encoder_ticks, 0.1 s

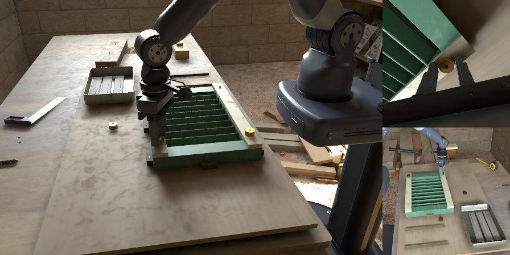R joints -13 51 81 0 48 -142, 539 110 95, -1 0 -100, 43 90 0, 33. Torso joints 519. Base. Camera 564 835 520, -13 -87 -48, -99 15 0
1903,2627,2974,2051,2593,435,33,519,0,0,2048

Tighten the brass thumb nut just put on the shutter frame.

1901,2627,2975,2048,2594,428,33,519,0,0,2048
